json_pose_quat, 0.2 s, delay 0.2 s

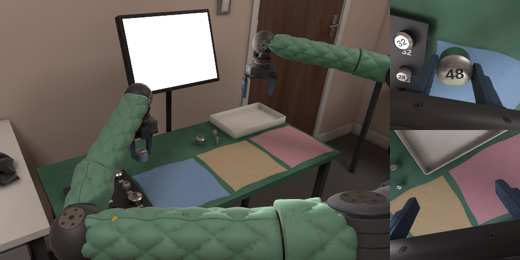R 892 30 202, 0 0 -100, 0 -100 0, 110. L 743 540 92, 0 0 -100, 26 -96 0, 48. Base. Camera -249 696 727, 83 -29 -48, -31 -95 4
{"right": {"position": [0.892, 0.030, 0.202], "rotation": [0.001, 1.000, 0.000, 0.000], "gripper": 0.110}, "left": {"position": [0.743, 0.540, 0.092], "rotation": [0.001, 0.991, 0.133, 0.002], "gripper": 0.048}, "base": [0.000, 0.000, 0.000]}

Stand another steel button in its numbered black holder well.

{"right": {"position": [0.893, 0.030, 0.202]}, "left": {"position": [0.690, 0.606, 0.093], "rotation": [0.000, 0.991, 0.133, 0.001], "gripper": 0.038}}
